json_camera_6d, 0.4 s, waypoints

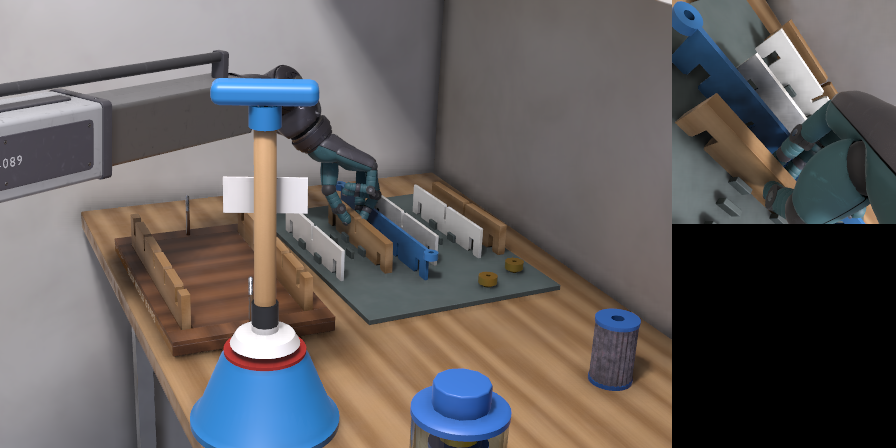R 26 -13 1745, 9 99 14, 91 -14 39, 7, tips 15 38 121, 23 60 122, 6 60 123, -8 31 75, -17 31 66. Base. Camera 683, 2 -93 -37
{"arm": {"position": [0.026, -0.013, 1.745], "rotation": [-0.402, -0.095, 0.911, 0.911, -0.140, 0.388], "gripper": 0.007, "thumb": [0.015, 0.038, 0.121], "index": [0.023, 0.060, 0.122], "middle": [0.006, 0.060, 0.123], "ring": [-0.008, 0.031, 0.075], "little": [-0.017, 0.031, 0.066]}, "base": [0.000, 0.000, 0.000]}

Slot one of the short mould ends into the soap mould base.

{"arm": {"position": [0.022, -0.070, 1.720], "rotation": [-0.455, -0.086, 0.886, 0.884, -0.162, 0.439], "gripper": 0.000, "thumb": [0.017, 0.053, 0.115], "index": [0.022, 0.054, 0.121], "middle": [0.005, 0.050, 0.118], "ring": [-0.008, 0.029, 0.069], "little": [-0.016, 0.030, 0.061]}, "base": [0.000, 0.000, 0.000]}
